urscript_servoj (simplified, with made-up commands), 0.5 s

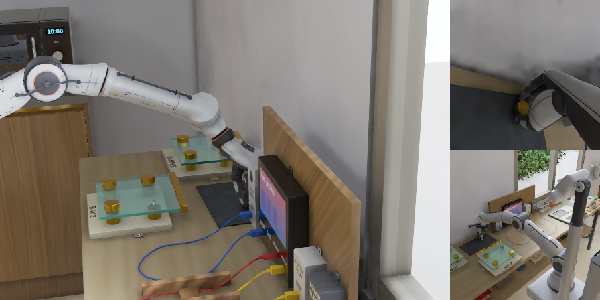R joints -6 61 52 -39 42 35, 909 44 26, -1 0 -100, 93 -37 0, 31, tips 22 40 176, 34 92 178, 9 92 178, -14 57 87, -30 57 78. Torso joints 510. Base. Camera 554 -1736 829, 14 93 -34, 99 -16 -3
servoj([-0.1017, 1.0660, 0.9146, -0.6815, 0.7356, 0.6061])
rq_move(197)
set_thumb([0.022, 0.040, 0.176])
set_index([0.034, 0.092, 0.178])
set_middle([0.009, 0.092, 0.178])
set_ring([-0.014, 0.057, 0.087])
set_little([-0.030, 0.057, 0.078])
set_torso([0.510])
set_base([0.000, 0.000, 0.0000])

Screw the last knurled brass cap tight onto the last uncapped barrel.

servoj([-0.1014, 1.0287, 0.9058, -0.6673, 0.7834, 0.5579])
rq_move(225)
set_thumb([0.024, 0.062, 0.170])
set_index([0.032, 0.081, 0.175])
set_middle([0.009, 0.080, 0.174])
set_ring([-0.015, 0.059, 0.080])
set_little([-0.030, 0.059, 0.073])
set_base([0.000, 0.000, -0.0003])
